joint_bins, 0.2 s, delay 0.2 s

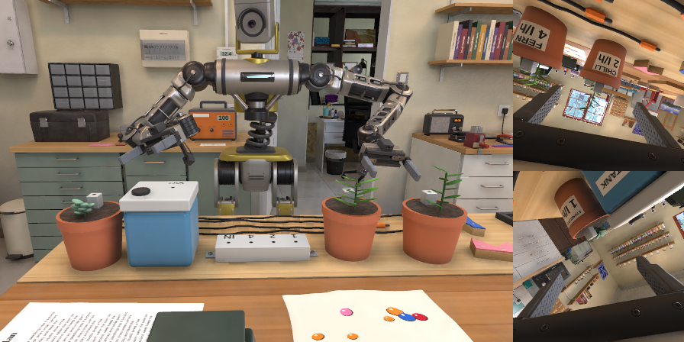R joints 14 44 -33 126 -27 -77 -90, 498 -298 1034, 90 -39 -21, 44 84 32, 110. L joints 10 80 -45 123 -26 -42 -71, 475 351 977, 95 3 -32, -6 99 -10, 110. Torso joints 471. Base. Camera 1290 -36 1206, -96 3 -26, 3 100 1

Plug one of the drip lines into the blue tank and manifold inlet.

136 115 124 123 135 98 112 255 136 120 129 135 156 94 111 255 128 128 128 128
